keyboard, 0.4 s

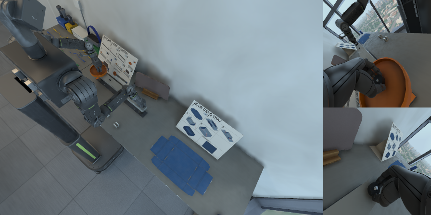R -30 1116 621, 0 100 1, 95 0 -32, 18, tips 5 22 103, 14 55 105, 2 51 104, -9 35 47, -18 35 43. L -420 1111 939, 0 100 -1, -66 1 76, 20, tips 15 -23 104, 22 -55 105, 3 -56 105, -9 -35 47, -18 -35 42. Base. Camera 1251, 10 87 47, 99 -12 0

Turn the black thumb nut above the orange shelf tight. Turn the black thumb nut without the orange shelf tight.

R> x18 thumb 1 0 0 index 0 -1 -1 middle 0 3 2 ring 1 1 0 L> s1 x15
